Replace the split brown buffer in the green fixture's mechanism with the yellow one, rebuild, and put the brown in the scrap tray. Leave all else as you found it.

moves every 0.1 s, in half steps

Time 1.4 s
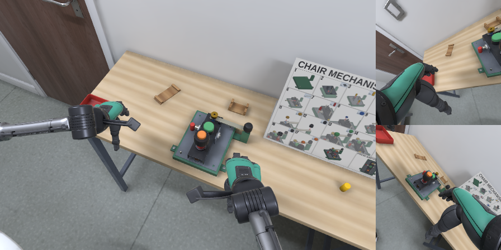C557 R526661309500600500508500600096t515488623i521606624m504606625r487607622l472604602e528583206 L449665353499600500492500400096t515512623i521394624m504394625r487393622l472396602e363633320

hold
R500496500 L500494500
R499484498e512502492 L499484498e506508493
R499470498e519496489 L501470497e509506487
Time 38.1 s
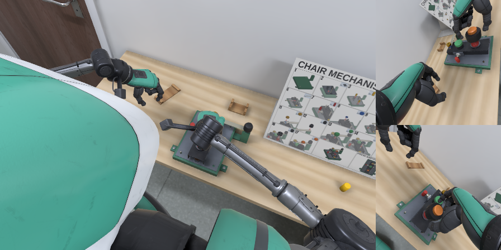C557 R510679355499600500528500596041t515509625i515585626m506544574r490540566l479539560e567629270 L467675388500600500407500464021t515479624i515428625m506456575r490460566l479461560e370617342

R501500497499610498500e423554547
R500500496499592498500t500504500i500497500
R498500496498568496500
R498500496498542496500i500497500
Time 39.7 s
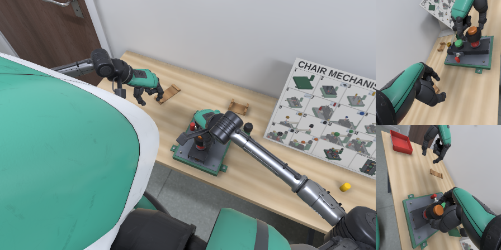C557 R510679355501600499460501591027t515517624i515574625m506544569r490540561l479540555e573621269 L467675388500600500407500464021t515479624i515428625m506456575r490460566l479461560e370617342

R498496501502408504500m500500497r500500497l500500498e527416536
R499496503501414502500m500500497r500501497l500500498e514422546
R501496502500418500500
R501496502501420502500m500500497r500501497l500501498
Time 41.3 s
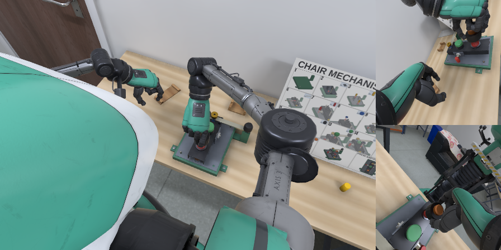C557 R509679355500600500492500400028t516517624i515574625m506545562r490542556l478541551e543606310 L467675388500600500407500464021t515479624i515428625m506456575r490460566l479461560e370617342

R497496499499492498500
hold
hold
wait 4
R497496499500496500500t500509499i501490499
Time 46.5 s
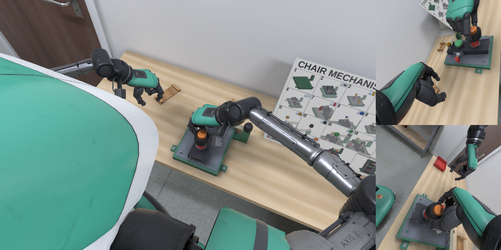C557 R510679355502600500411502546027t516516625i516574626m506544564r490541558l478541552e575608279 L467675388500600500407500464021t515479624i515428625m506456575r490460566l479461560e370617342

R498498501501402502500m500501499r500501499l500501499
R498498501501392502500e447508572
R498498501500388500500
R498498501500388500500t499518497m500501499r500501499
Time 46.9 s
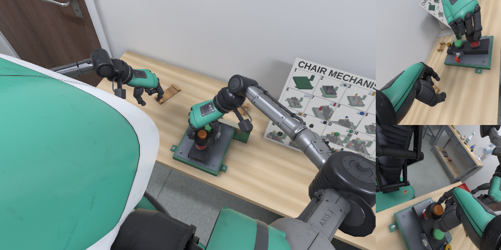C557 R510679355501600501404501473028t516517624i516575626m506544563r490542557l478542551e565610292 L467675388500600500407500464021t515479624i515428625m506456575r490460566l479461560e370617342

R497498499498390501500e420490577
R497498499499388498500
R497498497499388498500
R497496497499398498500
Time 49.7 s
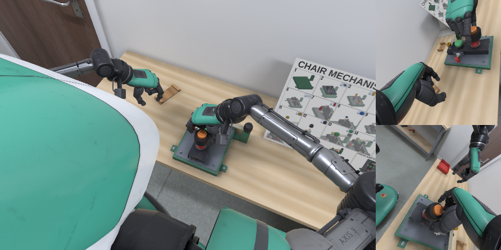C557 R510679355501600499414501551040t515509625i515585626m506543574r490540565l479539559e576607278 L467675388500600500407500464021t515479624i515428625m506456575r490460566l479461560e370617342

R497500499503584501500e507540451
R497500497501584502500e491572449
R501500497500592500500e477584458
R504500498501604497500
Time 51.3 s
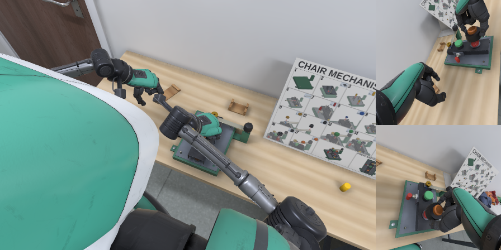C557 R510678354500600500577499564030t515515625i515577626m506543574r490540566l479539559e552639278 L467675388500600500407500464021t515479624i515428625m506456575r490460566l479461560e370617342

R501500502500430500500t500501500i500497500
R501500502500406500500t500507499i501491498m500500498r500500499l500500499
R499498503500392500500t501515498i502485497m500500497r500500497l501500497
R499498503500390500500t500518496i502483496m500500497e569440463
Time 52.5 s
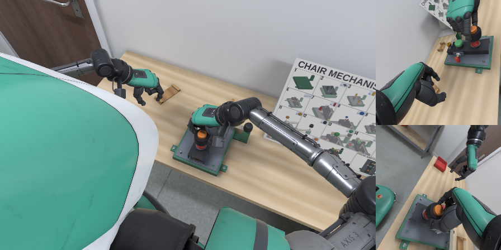C557 R510679355501600500411501545027t516517624i515574625m506543565r491541558l479540552e575608278 L467675388500600500407500464021t515479624i515428625m506456575r490460566l479461560e370617342

R498498501498402501500t498518497m500501498r499501498
R498498501498392501500e446508574
R498498501498390501500
R498496501500390500500t499518497m500501499r500502499l500501500
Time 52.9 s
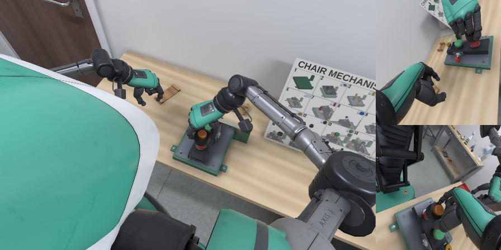C557 R510679355500600500404500473027t516517624i515574625m506544563r490542556l479541551e565610292 L467675387500600500407500464021t515479624i515428625m506456575r490460566l479461560e370618342

R497496499500388500500e420490577
R497496499499388498500
R497496499499388498500
R497496497499398498500e432484548
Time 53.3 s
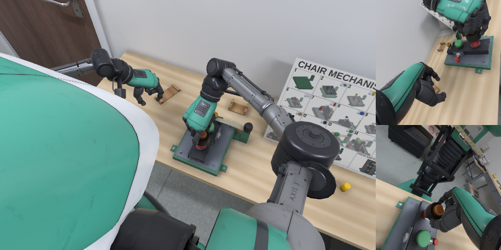C557 R510678355499600501452501412028t516517624i515575625m506545563r490543556l478542551e549608305 L467675388500600500407500464021t515479624i515428625m506456575r490460566l479461560e370617342

R497496497499418498500
R497496499499442498500
hold
R496496500499492498500
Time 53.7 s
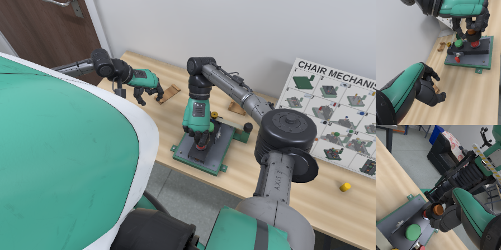C557 R510678355499600501492500400028t516517624i515575625m506545563r490543556l478542551e543606310 L467675388500600500407500464021t515479624i515428625m506456575r490460566l479461560e370617342

R497496499499498498500
hold
Rt499510499i501490499
R496496500499498498500t500501500i500499500
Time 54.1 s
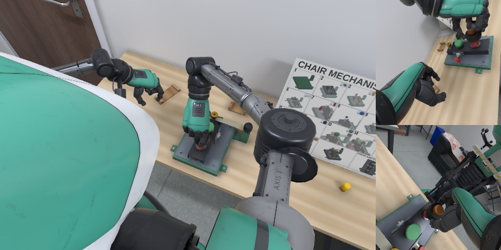C557 R509678355500600500493500400028t515517624i515575625m506545563r490543556l478542551e542606310 L467675388500600500407500464021t515479624i515428625m506456575r490460566l479461560e370617341

Rt500499500i500501500
R497498499500502500500t500499500i500501500
R497498499500516500500t499498500i500501500
R500498500500536500500t499498500i500502500
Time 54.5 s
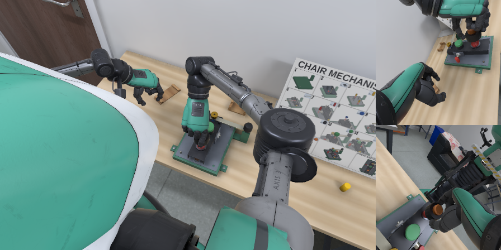C557 R509678355500600500490500401032t516514625i515577626m506545563r490543556l478542551e543606310 L467675388500600500407500464021t515479624i515428625m506456575r490460566l479461560e370617341

R503500501500560500500t499493500i500508500m500499504r500499502l500499501e530506484
R503502501500584500500t499494500i500508500m500499506r500498506l501498505
R503500503500602500500t500496500i500505500m500500506r500499504l500499504
R505500502499610503500m500500506r500497504l500499503e577514442
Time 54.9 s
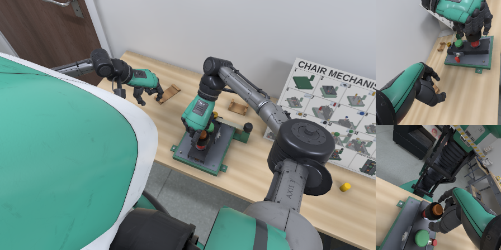C557 R509678355501600500438501421041t515509625i515585626m506544568r490542560l479540555e552609304 L467675388500600500407500464021t515479624i515428625m506456575r490460566l479461560e370617341

R504500500499612503500m500500505r500498504l500500502
R502500499501610502500m500499504
R502498499501610502500l500500502e574502419
R502498499501610502500m500500501r500500502
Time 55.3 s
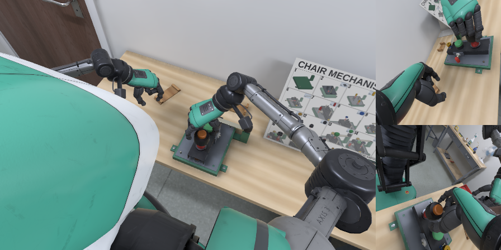C557 R510678355501600500401501489041t515508625i515585626m506543573r490540564l478540557e567610289 L467675388500600500407500464021t515479624i515428625m506456575r490460566l479461560e370617342

R502498499501606502500m500500501l500500502
R499500498501596502500r500501501
R499500498501588502500r500501501l501500501
R499500498501584502500l501499501e516512458
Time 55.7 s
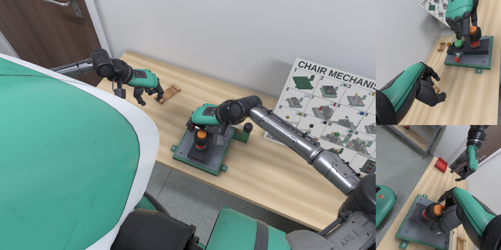C557 R510678355501600499418501557041t515508625i515585626m506543574r490540566l478540559e576607277 L467675388500600500407500464021t515479624i515428625m506456575r490460566l479461560e370617342

R498500496501584502500e500550452
R499500498502588499500e484580450
R502500499502598499500
R504500498502606499500
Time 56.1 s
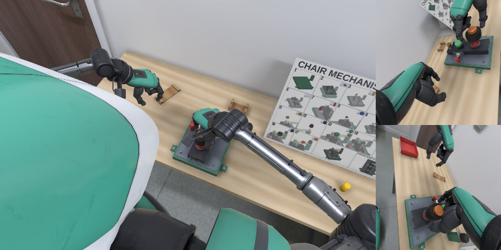C557 R510678355500600499468501595041t515508625i515585626m506543574r490540566l479539560e574620269 L467675388500600500407500464021t515479624i515428625m506456575r490460566l479461560e370617342

R502498499501610497500
R500498500499612498500
R499498498499612498500
R500500496499604498500t499502500i500497500
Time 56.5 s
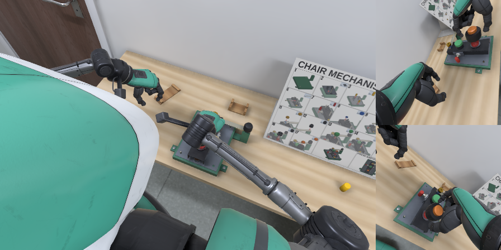C557 R510678355499600500545501589041t515508625i515585626m506543574r490540566l479539560e562633273 L467675388500600500407500464021t515479624i515428625m506456575r490460566l479461560e370617342

R500500496499584498500t499504500i500496500
R500500496498558496500t500503500i500496500
R501500497498532496500t500503500i500496500
R502500499499514498500t500503500i500495500
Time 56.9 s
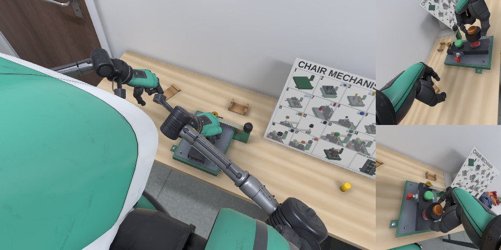C557 R510678354500600501579500561036t515512625i515580626m506543574r490540566l479539560e551639278 L467675388500600500407500464021t515479624i515428625m506456575r490460566l479461560e370617342

Rt500503500i500495500
R499500498497492499500t500503500i500494500e510492502
R497500499499470498500t500504500i500494500
R499500503500446500500t500504500i500499500
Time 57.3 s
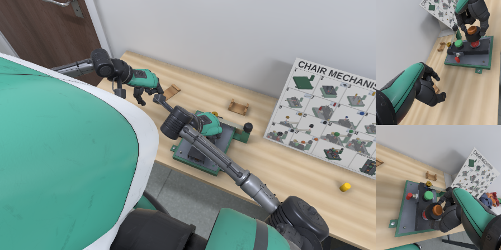C557 R510678354500600500575499566030t515514625i514576626m506543574r490540566l479539560e553638278 L467675388500600500407500464021t515479624i515428625m506456575r490460566l479461560e370617342

R499500503500418500500i501495499
R499500503500400500500t501510499i502488498m500500498r500500498l500501498e577452457
R501498502500392500500t501517497i502481496m500500497r500500497l501500497
R498498501501390502500t501518497m500500497l501500497
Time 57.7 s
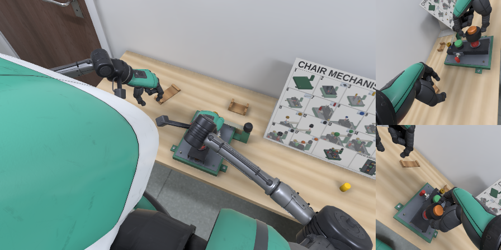C557 R510678355501600499519501598028t515516625i515574626m506544573r490540564l479539558e567629271 L467675388500600500407500464021t515479624i515428625m506456575r490460566l479461560e370617342

R498498501501390502500t500518497i502481496m500500497r500500497l501500498
R498498501501394502500m500500497r500500497l500500498e542434501
R498498501501402502500i503480496m500500497l500500498e534420527
R498498501501408502500m500500497r500500497l500500498e523414542
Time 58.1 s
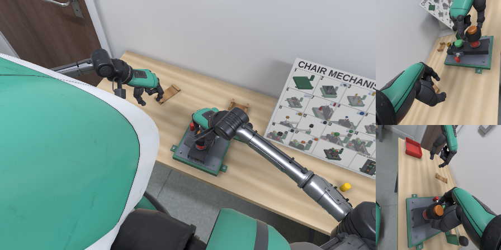C557 R510678355501600499446502584028t514516625i514574625m506544569r490540561l479539555e575615271 L467675388500600500407500464021t515479624i515428625m506456575r490460566l479461560e370617342

R501498502501414502500e505436546
R502498504501416502500t502518497m500500497r500500497l500501498
R501498502501414502500
R501498502501404502500i502481496m500500497r499501498l500501498
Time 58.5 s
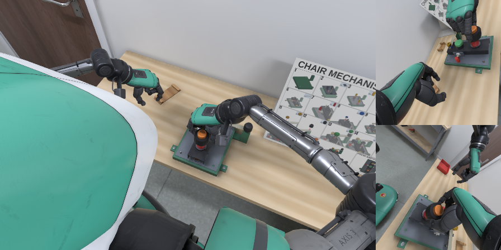C557 R510678355501600500407501537028t516516625i515574626m507544565r491540558l479540553e574608280 L467675388500600500407500464021t515479624i515428625m506456575r490460566l479461560e370617341

R501498502500394500500
R498498501498390501500e439504580
R498498501498390501500t499517497m500501499r500501499l500501499
R498498501500388500500
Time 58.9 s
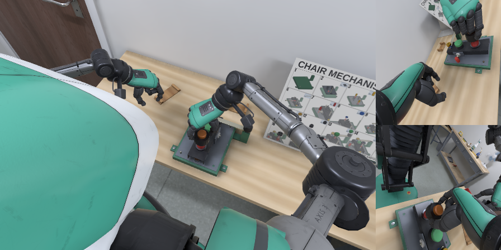C557 R509678355500600500407500462028t516517625i515574626m507544563r490541557l478541551e563610294 L467675388500600500407500464021t515479624i515428625m506456575r490460566l479461560e370617342

R499498498500388500500e421486572
R497498499499388498500t499517497r500502499
R497498499499392498500
R497498497499408498500
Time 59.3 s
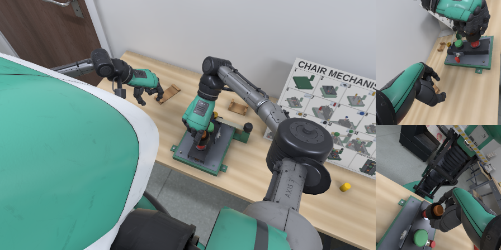C557 R509678355499600501461500408028t515517625i515574626m506545563r490543556l478542551e547608307 L467675388500600500407500464021t515479624i515428625m506456575r490460566l479461560e370617342

R497496497499430498500
R497498499499460498500
Re489490509
hold
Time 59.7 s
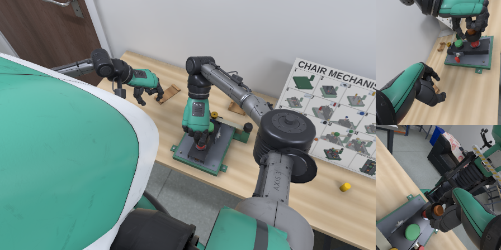C557 R509678355500600500493500400028t515516625i515574626m506545563r490543556l478542551e542606310 L467675388500600500407500464021t515479624i515428625m506456575r490460566l479461560e370617342

hold
hold
R497496499
R497492499
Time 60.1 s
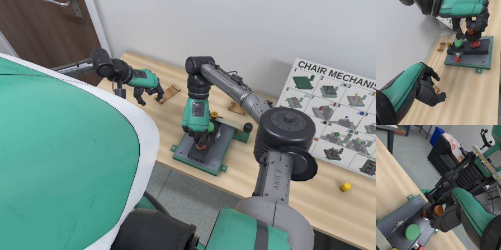C557 R509677355500600500493500400028t515516625i515574626m506545563r490543556l478542551e542605310 L467675388500600500407500464021t515479624i515428625m506456575r490460566l479461560e370617342

R500490500
R500488500
R500488500
R500488500
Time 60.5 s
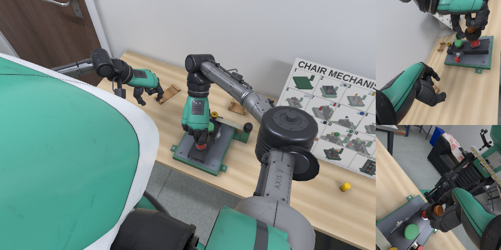C557 R509675355500600500493500400028t515516625i515574626m506545563r490543556l478542551e543605310 L467675388500600500407500464021t515479624i515428625m506456575r490460566l479461560e370617342

R500488500
R500488500
R500490500
hold
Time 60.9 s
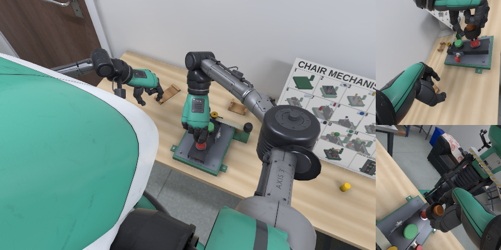C557 R509673355500600500493500400028t514516624i515574626m506545563r490543556l478542551e544604310 L467675388500600500407500464021t515479624i515428625m506456575r490460566l479461560e370617342

hold
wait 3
R502502499
hold
R502502499
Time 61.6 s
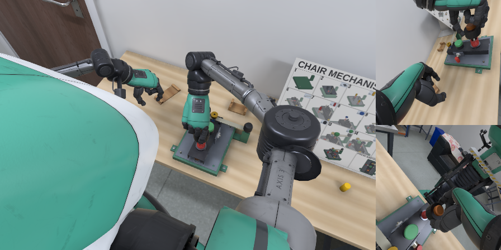C557 R509674355500600500493500400028t514516624i515574626m506545563r490543556l478542551e544604310 L467675388500600500407500464021t515479624i515428625m506456575r490460566l479461560e370617342

hold
hold
R505490496500510500500t502518497 L512498488497492497500t500503500i500496500
R511484491500526500500 L528498474493480494500t500505500i500495500
R525486482500552500500 L549498457492466492500
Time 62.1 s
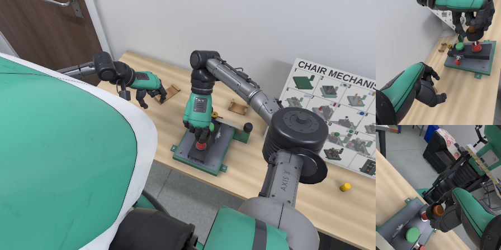C557 R511672353500600500480500402028t514516624i515574626m506545563r490543556l478542551e547604309 L470675384503600497411501455026t515482624i515424625m506456575r490460566l479461560e371619341

R537496475500574500500 L565496440489454490500i500498500
R545500469500588500500e590506432 L574496430486446489500
R547498468500592500500e592500417 L578494428485442487500
R545496469499594503500e588502406 L579496428485440487500
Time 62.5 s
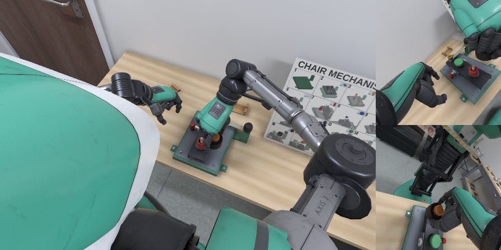C557 R520672347501600500427501432028t514516624i515574626m506545563r490543556l478542551e564605295 L486674370514599491435502424029t515483624i515423625m506456575r490460566l479461560e378629339

R543498468499594503500e579502397 L578498428485442487500
R541502469501594502500e570496392 L579502436489456490500
R540506471501594502500e561492390 L579508445495472493500
R537510475501594502500e548490391 L565514460499486498500
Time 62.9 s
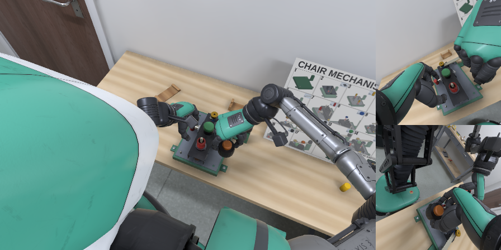C557 R528673341501600500400501494028t514516624i515574626m506545563r490543556l478542551e578604274 L503675357524597489459500409029t515483624i515423625m506456575r490460566l479461560e395642333

R535518476501594502500e537488396 L546512475
R535532476501594502500 L524504489500500500500
R534554474500592500500
R529568476500586500500
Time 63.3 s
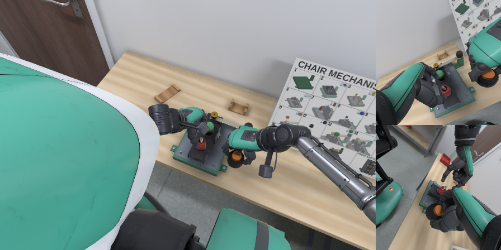C557 R535681336501600499418501557028t514516624i515574626m506545563r490543556l478542551e584602254 L507676355523597490459500409029t515483624i515423625m506456575r490460566l479461560e402645332

R523576483500580500500
R517578488503570501500e495524469
R511572491503556501500e490536478
R506562493502536499500e489536490
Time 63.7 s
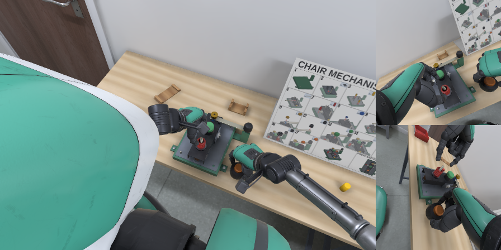C557 R539696333499600500453500588028t514516624i515574626m506545563r490543556l478542551e583607247 L507677355523597490459500409029t515483624i515423625m506456575r490460566l479461560e401645332

R504550498502516499500
R502532499
R499514498
R500502500499500498500
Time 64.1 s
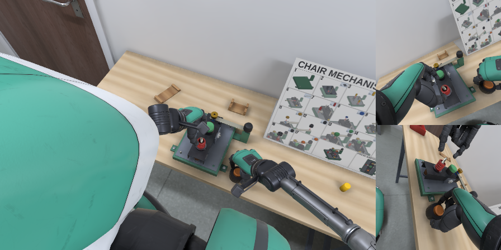C557 R539702333500600500456500590028t514516624i515574626m506545563r490543556l478542551e582610247 L507676355523597490459500409029t515483624i515423625m506456575r490460566l479461560e401645332

hold
hold
R500500500
R500502500
R500506500
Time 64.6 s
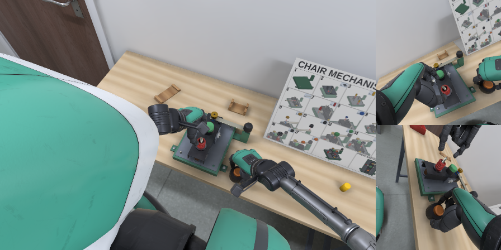C557 R539702333500600500456500590028t514516624i515574626m506545563r490543556l478542551e582611247 L507676355523597490459500409029t515483624i515423625m506456575r490460566l479461560e401645332

R500508500t503518497
R500508500
R500508500
R500510500
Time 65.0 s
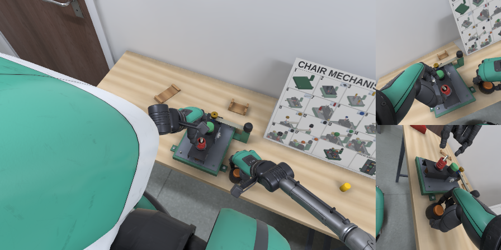C557 R539704333500600500456500590028t516516625i515574626m506545563r490543556l478542551e582612248 L507676355523597490459500409029t515483624i515423625m506456575r490460566l479461560e401645332

hold
R499498498
hold
hold
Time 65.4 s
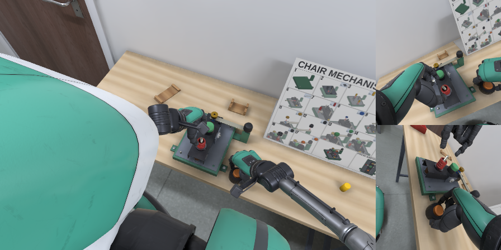C557 R539704333500600500456500590028t516516625i515573626m506545563r490543556l478542551e582612248 L507677355523597490459500409029t515483624i515423625m506456575r490460566l479461560e401645332

hold
Rt500518497
hold
hold
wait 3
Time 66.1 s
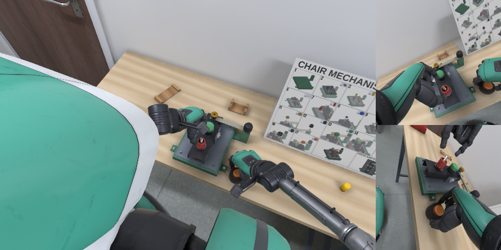C557 R539704333500600500456500590028t516516625i515573626m506545563r490543556l478542551e582612248 L507676355523597490459500409029t515483624i515423625m506456575r490460566l479461560e401645332

Rt500509499i501491499 L499514503
Rt501500500i500499500 L497530503
Rt500499500i500501500 L497540503
Rt500499500i500501500 L501542502
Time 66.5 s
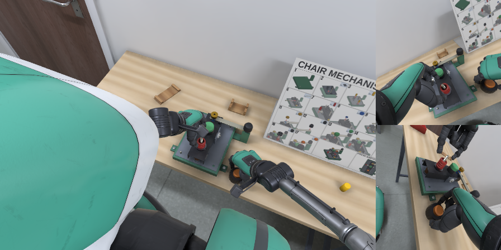C557 R539704333500600500456500590031t516514625i514575626m506545563r490543556l478542551e582612248 L507682356523597490459500409029t515483624i515423625m506456575r490460566l479461560e401646331

Rt500498500i500502500 L504538500
R500498500t500498500i500502500 L505530498
R500488500t500492500i501510500m500499504r500498504l500499503 L504518498
R500476500i501510500m500498507
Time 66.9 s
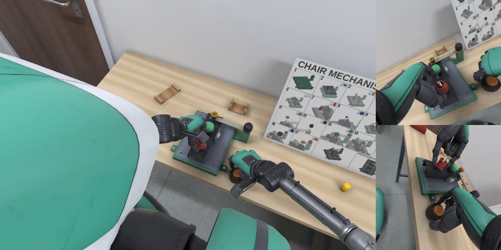C557 R539703333500600500456500590036t516511625i515579626m507544564r490543557l478541551e582611247 L508688356523597489459500409029t515483624i515423625m506456575r490460566l479461560e401647329

R500462500t499496500m500499508r500498507l501498506
R500454500m500500506
R500458500t500501500m500501504r500500504l500500503
R500470500r500500502l500500502
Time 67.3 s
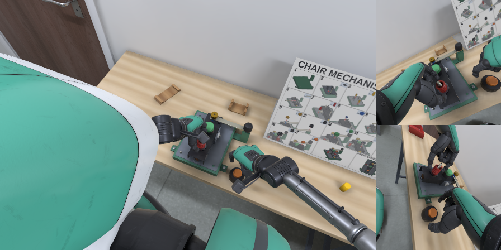C557 R539695333500600500456500590043t515507625i515587626m506543572r490541563l479539557e583608245 L508688356523597490459500409029t515483624i515423625m506456575r490460566l479461560e401647329

R500482500m500500502r500500502l500500502
hold
Rr500500501
hold
Lt500497500i500502500
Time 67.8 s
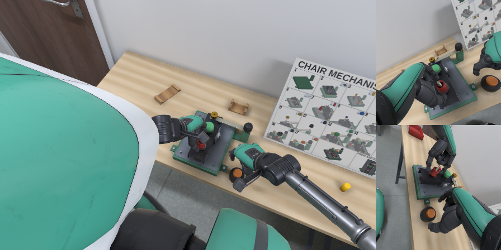C557 R539693333500600500456500590043t515507625i515587626m506543574r490541565l478539559e583607244 L508688356523597490459500409028t515483624i515423625m506456575r490460566l479461560e401647329

Lt500495500i500504500
Lt500495500i500504500
Lt500496500i500504500
Lt500496500i500504500
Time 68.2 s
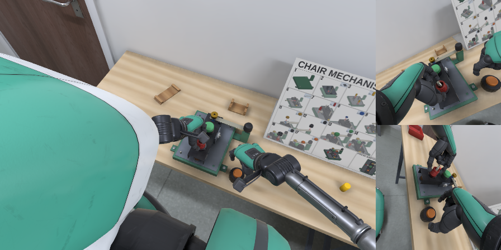C557 R539693333500600500456500590043t515507625i515587626m506543574r490541565l478539559e583607244 L508688356523597490459500409021t515478624i515428625m506456575r490460566l479461560e401647329

Li500504500
Lt500497500i500504500
Lt500497500i500504500
Lt500496500i500504500
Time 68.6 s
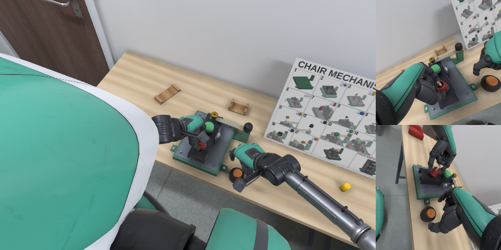C557 R539693333500600500456500590043t515507625i515587626m506543574r490541565l478539559e583607244 L508688356523597490459500409015t515475624i516432625m506456575r490460566l479461560e401647329

Lt500496500i500504500
Lt500501500i500504500
Lt500497499i500503499m500500499r500500499l500500499
Lt500494498i500505498m500500497r500500497l500500497
Lt500493498
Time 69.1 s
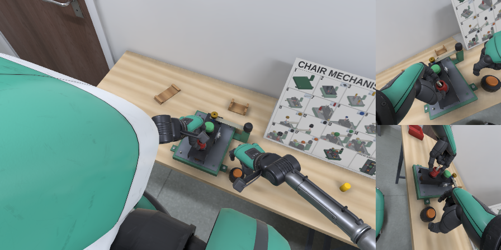C557 R539693333500600500456500590043t515507625i515587626m506543574r490541565l478539559e583607244 L508688356523597490459500409013t515473624i515435625m506456574r490460565l478460559e401647329

Lt501493499i501506499m500500497r500500497l501500497
Lm500500497r500500497l501499498
Li501507499m500500497r500500497l501499498
L500496500t500493498m500500497r500500497l500500498
